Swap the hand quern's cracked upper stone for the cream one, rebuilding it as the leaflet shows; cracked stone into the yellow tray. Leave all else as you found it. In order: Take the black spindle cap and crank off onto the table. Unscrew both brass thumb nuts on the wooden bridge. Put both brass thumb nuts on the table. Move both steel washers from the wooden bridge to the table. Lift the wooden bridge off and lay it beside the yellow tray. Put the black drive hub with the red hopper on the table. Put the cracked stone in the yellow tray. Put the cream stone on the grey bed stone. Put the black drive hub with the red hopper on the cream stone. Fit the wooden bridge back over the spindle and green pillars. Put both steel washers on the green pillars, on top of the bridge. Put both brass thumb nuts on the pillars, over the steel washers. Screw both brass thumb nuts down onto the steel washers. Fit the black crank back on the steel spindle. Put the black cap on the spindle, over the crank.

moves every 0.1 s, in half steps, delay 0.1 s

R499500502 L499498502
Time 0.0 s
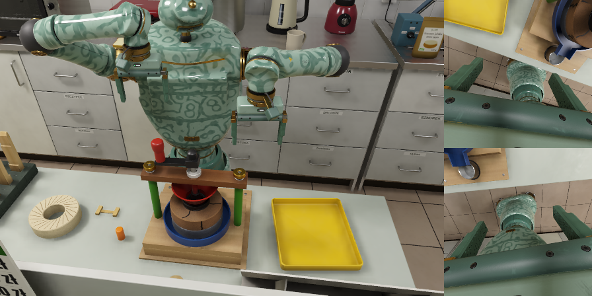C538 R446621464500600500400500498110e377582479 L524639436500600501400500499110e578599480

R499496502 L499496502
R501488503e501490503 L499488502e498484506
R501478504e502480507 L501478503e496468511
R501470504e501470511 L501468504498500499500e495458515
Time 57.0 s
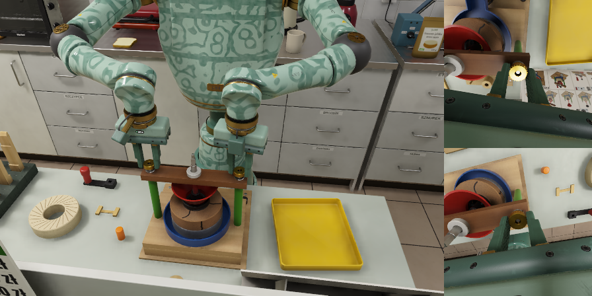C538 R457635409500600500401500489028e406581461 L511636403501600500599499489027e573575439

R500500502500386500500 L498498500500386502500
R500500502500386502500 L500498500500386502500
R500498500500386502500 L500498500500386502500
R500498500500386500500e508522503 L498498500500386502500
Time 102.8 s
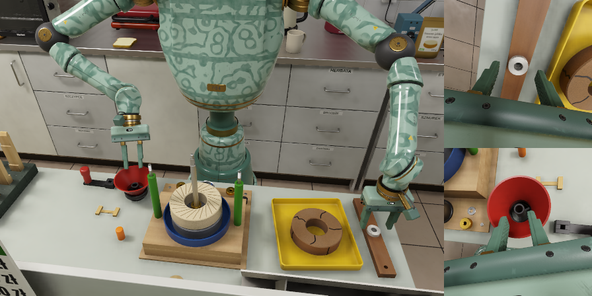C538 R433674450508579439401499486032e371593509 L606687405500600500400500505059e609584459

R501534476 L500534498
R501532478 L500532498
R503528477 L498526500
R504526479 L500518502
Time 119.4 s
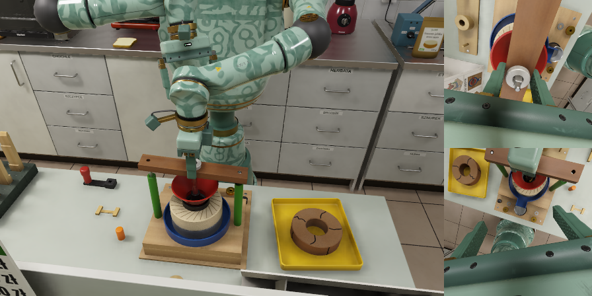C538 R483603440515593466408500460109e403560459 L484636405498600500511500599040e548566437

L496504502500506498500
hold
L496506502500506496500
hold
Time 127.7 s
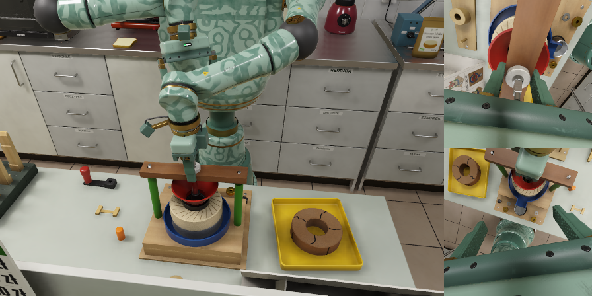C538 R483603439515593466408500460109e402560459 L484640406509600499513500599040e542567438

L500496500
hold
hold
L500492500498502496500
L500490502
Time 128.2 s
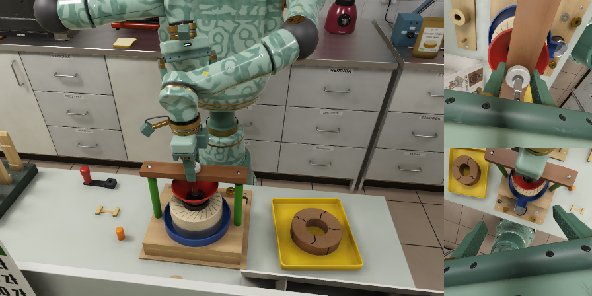C538 R483603439515593466408500460109e402560459 L484639406509600499513500599040e542567438

L500492502
L500496502500500498500
hold
hold
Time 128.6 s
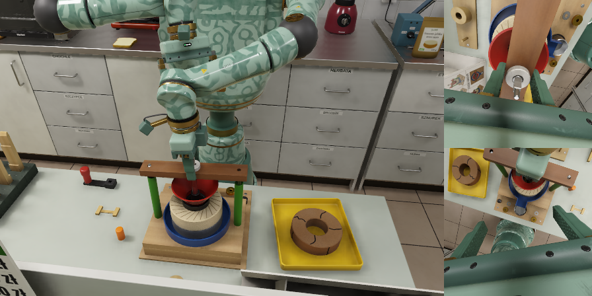C538 R483603439515593466408500460109e402560459 L484638406511599498513501599040e541566438

L500500500
L500502500500500502500
L502504500500502502500
L502504500500502502500
hold
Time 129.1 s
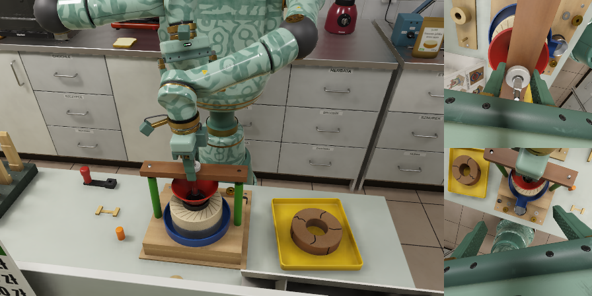C538 R483603440515593466408500460109e402560459 L484639406510599498514500599040e541567438

hold
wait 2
L500498500500500502500
hold
hold
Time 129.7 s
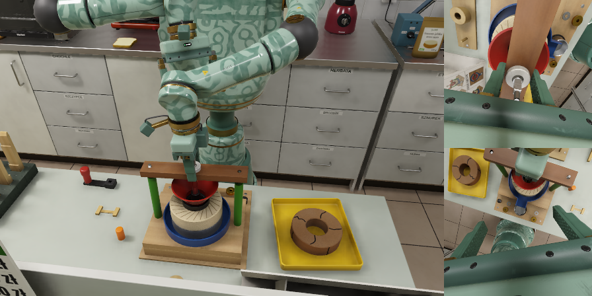C538 R483603440515593466408500460109e402560459 L484639405509600499513500599040e542567438

L500500502500500500500
hold
hold
L500498500
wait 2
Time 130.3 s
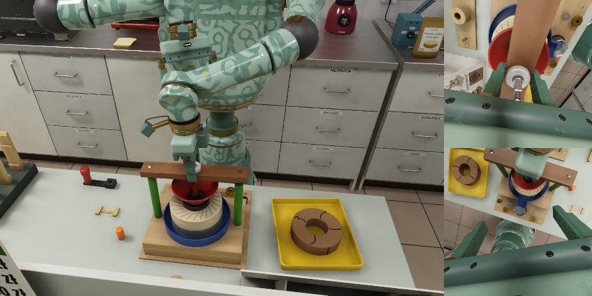C538 R483603439515593466408500460109e402560459 L484639406509600499513500599040e542567438

L500498502500498500500
hold
L500496502500498500500
L500496502500498500500
hold
hold
L498498502
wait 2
L498498500498500500500
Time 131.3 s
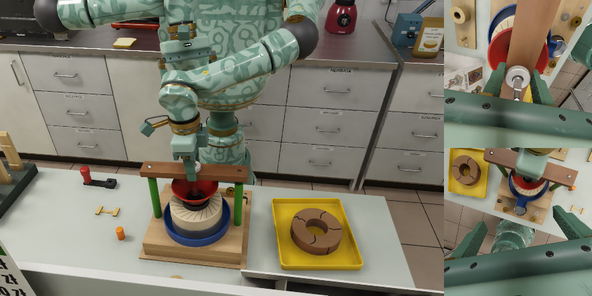C538 R483603439515593466408500460109e402560459 L484639406510600499512500599040e542567438

hold
L500498500496500500500
L500500500496500500500
hold
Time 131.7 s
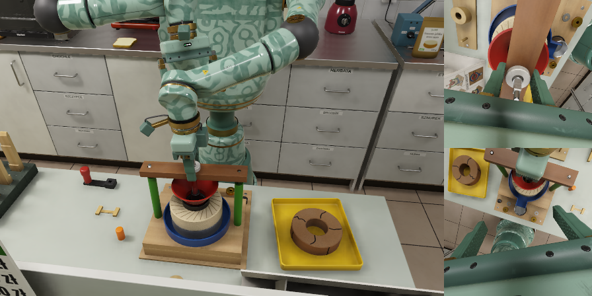C538 R483603439515593466408500460109e402560459 L484639406509600497512502599040e542567438

L500504500498500502500
L500506500
L500506500
hold
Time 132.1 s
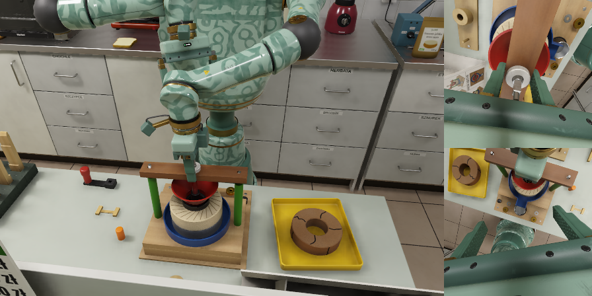C538 R483603439515593466408500460109e402560459 L484640406508600496513503599040e543567438

hold
hold
L500500500502498500500
L500502500502498502500
L502504500502498502500
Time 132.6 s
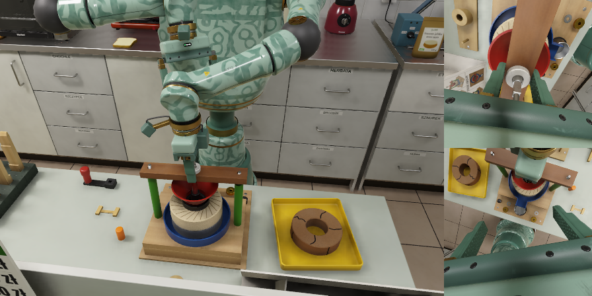C538 R483603440515593466408500460109e402560459 L484640406508600497513502599040e543568438

L502504500502500502500
L502506500504500502500
L500506500
L500506500
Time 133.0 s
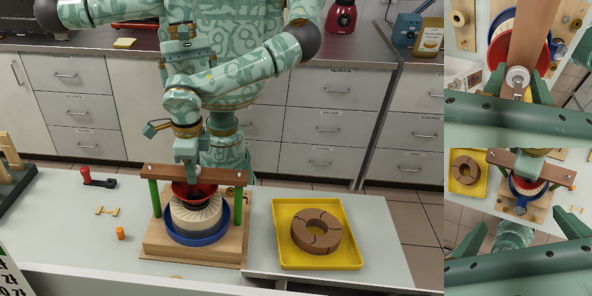C538 R483603439515593466408500460109e402560459 L484642406506600500513499599040e543569438

L500506500
hold
L500502500
hold
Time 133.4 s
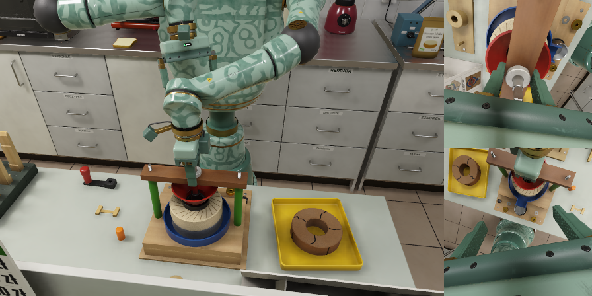C538 R483603439515593466408500460109e402560459 L484643406506600500513499599040e543570438

L500500500500498500500
R498502500 L500500500500500500518
R494522501502504502500
R490546501506508503500
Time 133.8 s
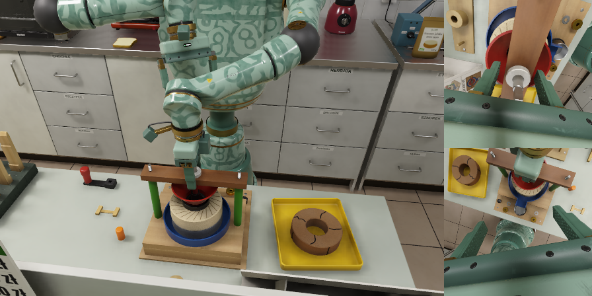C538 R483603439514593466408500461109e402560459 L484643405506600500513499599058e543570438

R484574502510514503500 L500498502500498500500
R480596500513518505460 L500496502
R476608501515520504460e497570512 L500482502
R476610503515520504460 L498462500
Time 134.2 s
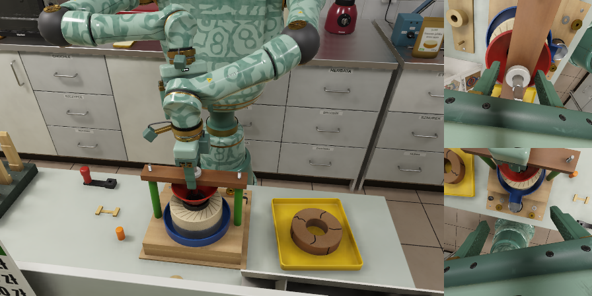C538 R479624439507596473404500473071e402572461 L484642406506600500512499599058e543569438

R476610505514522502464 L496434500e503454496
R476610505512522503500 L497414504
R476608503514520502500 L506410513500492500500
R478608503514520502500 L515418524500480500500
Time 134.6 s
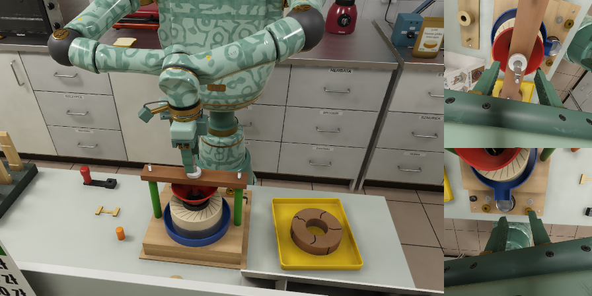C538 R474647440502599483401500488035e402586465 L484626407506600500510500600058e545558437

R478610503514520502500 L531446541500468502500
R478608503514520500500 L545474557500460502476
R480606502514520498500 L557494574502454502500
R480602502512518499500 L562502583502450502500
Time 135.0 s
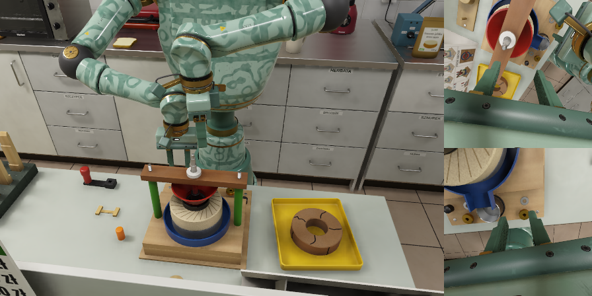C538 R469671440500600495400500503035e404597470 L492618418504600500483501599034e558549436

R484580502510514499500 L562516581502450502500
R490554501506510499500 L555532570502450500500
R496526500504506500500 L541556555502448500500
R498508500 L529576539500450502500
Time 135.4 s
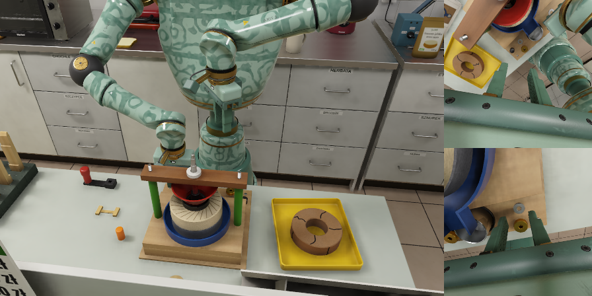C538 R467684440500600500401500511035e407603472 L503625432503600501448500586034e570547437

L515594522500452502500
L505606509500452502500
L500612502500452502500
L500614500498452502500
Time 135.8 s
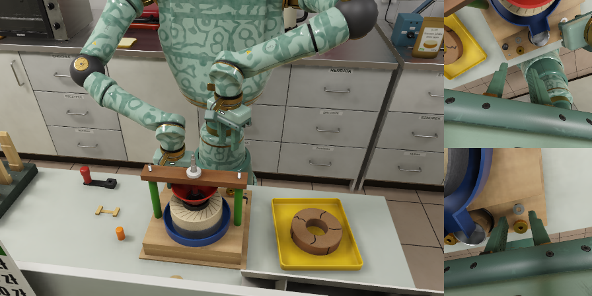C538 R467684440500600501401500512035e407603472 L505644435501600502424500565034e570555437

L500614500498452502500
L500614500498452502500
L500614500498452502500
L498608500498456500500
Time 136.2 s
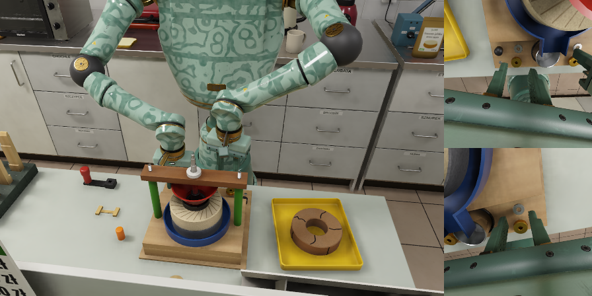C538 R467684440500600500401500511035e406603472 L506671435500600501405500531034e565575437

L498586500498464500500
L500560500496476500500
L500530498498488502500
hold
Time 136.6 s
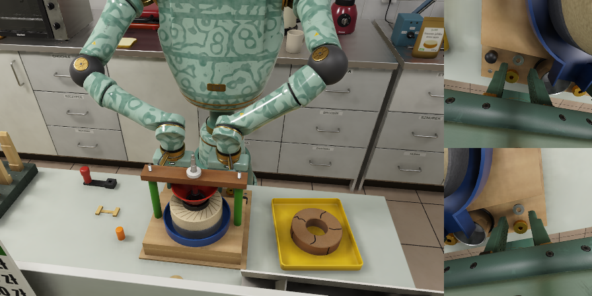C538 R467684440500600500401500511035e406603472 L505685435500600500401500512034e562585440

L500500500
L500500502498500500500
Le494492497
hold
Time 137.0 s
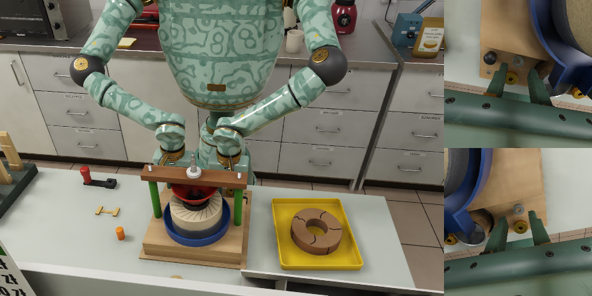C538 R467684440500600501401500511035e406603472 L505685435499600500401499511034e562584440

hold
R498514500498500500500 L500514498502500498500
R498530498 L500528498
R498538500 L498536500
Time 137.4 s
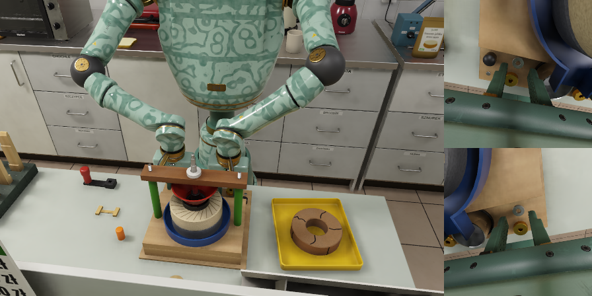C538 R466687440500600500401500512035e407605473 L505688435500600501401500511034e560586441

R498534500 L500534500
R500528502 L500528500
R500520502 L500520500
R500510500
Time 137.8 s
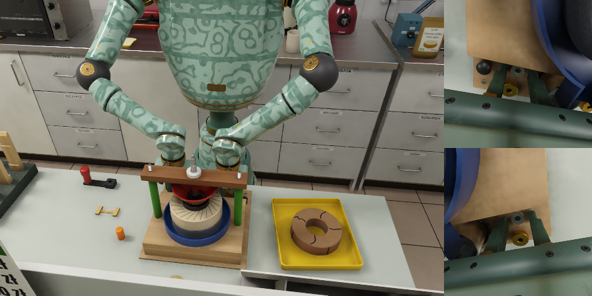C538 R466693440500600500401500512035e410608474 L505694435500600501401500512034e558591442

hold
L500502500
R500502500500500500465 L500502500500500500466
hold
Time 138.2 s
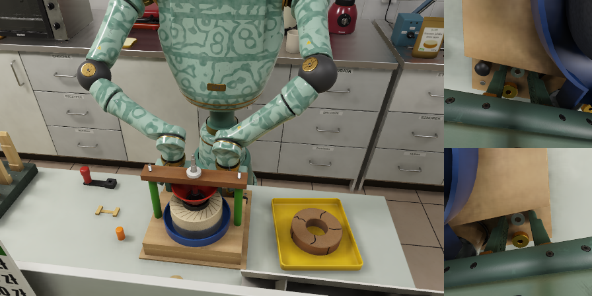C538 R467693440500600500401500511022e410608475 L505694435501600500401501511022e558591442

hold
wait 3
R498488500 L500488500
R498468500 L500474500
R500442498 L500450500
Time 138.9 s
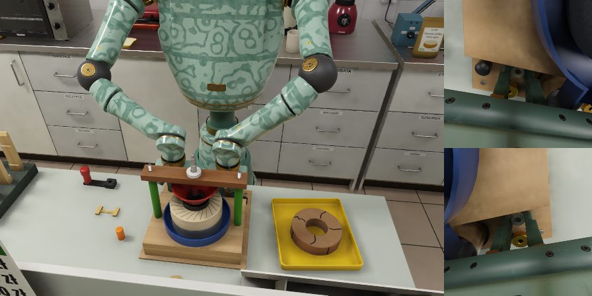C538 R466692440500600500401500511022e408606474 L505693435501600500401500511022e559589442

R500420496 L502432500
R496406486 L503418494
R491400475 L506412485
R488398465 L507408477
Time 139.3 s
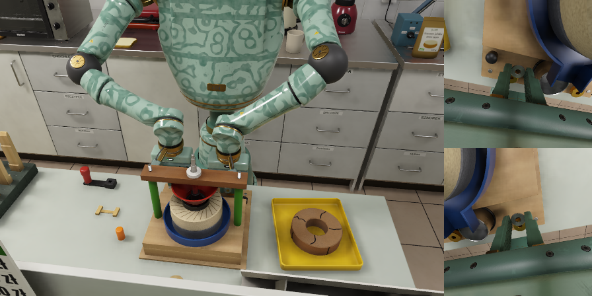C538 R466674438500600499401500511022e403597470 L506678434500600500401500511022e564578438

R485396460 L511406471
R485396456500502500500 L512404466500502500500
R484396452 L512402464
R486400447 L512404462e516432498
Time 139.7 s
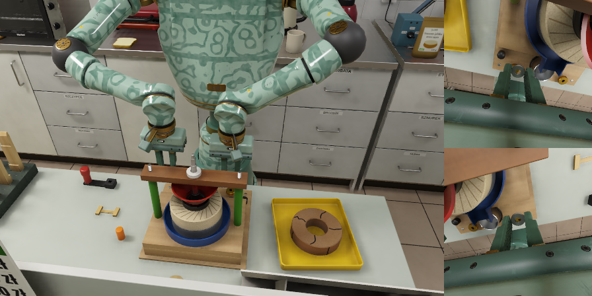C538 R463655430500600499401500512022e400588467 L507661428500600500401500512022e568568437

R485404439 L514406462
R484410435 L511410454
R484416435 L509416444
R487434445 L508426435
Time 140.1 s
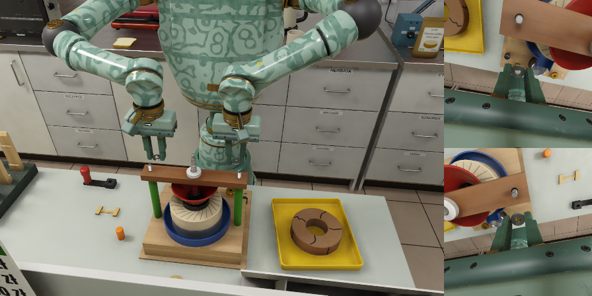C538 R459632416500600500401500512022e402573461 L510638418500600500401500512022e573552437

R491456461 L506438431
R495478478 L503456441
L501472458
L502486480
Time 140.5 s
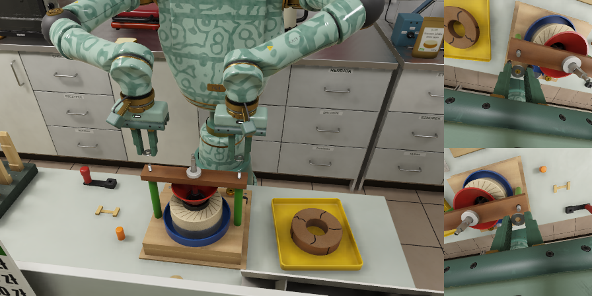C538 R457625409500600500401500512022e404569459 L511627404500600501401500512022e571549437

R500498502
hold
L500500500
hold
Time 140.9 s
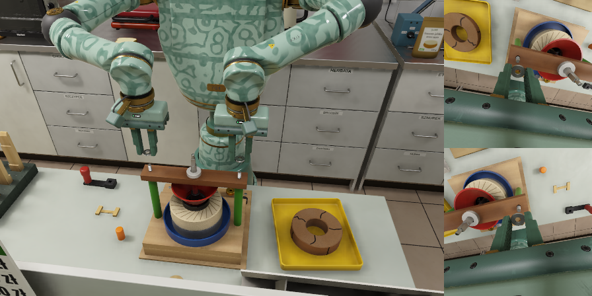C538 R457624409500600499401500512022e404569459 L511626403500600500401500512022e571549437

R500502502 L500502502
R500516502 L500516502
R498530502 L502530500
R498536502 L500536498
